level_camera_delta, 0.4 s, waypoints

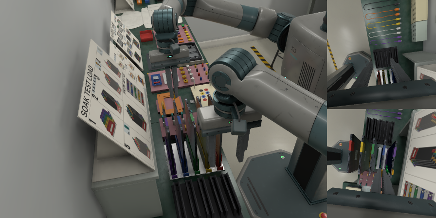R -26 581 749, 2 99 -15, -99 0 -14, 5. L 98 539 414, 0 100 0, -99 0 -14, 60. Camera 893, -7 65 75, 99 11 0

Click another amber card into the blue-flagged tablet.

R500502499500500500495 L500500500
